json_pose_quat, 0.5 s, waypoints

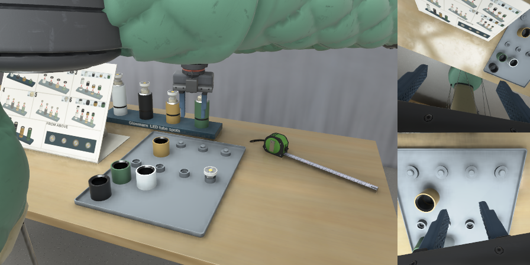R 745 -240 145, 0 0 -100, 5 -100 0, 48. L 619 173 482, 0 0 -100, 0 -100 0, 110. Camera -150 -400 511, 89 14 -43, 16 -99 1
{"right": {"position": [0.745, -0.240, 0.145], "rotation": [0.002, -1.000, -0.026, -0.002], "gripper": 0.048}, "left": {"position": [0.619, 0.173, 0.482], "rotation": [0.000, -1.000, -0.001, 0.001], "gripper": 0.110}}

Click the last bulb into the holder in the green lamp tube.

{"right": {"position": [0.613, -0.313, 0.077], "rotation": [0.000, -0.999, -0.043, 0.001]}, "left": {"position": [0.618, 0.172, 0.482], "rotation": [0.001, -1.000, 0.000, 0.001]}}
